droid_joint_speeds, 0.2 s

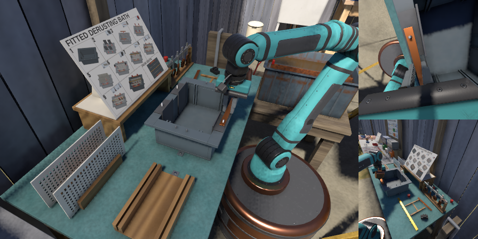R joints -52 -26 116 0 90 136, 262 258 138, 0 0 -100, 99 12 0, 17. Base. Camera 84 910 639, 39 -65 -65, -86 -52 0

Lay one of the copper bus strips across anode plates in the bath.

[0.00, 0.00, 0.00, 0.00, 0.00, 0.00, 1.00, 0.000, 0.000, 0.00]
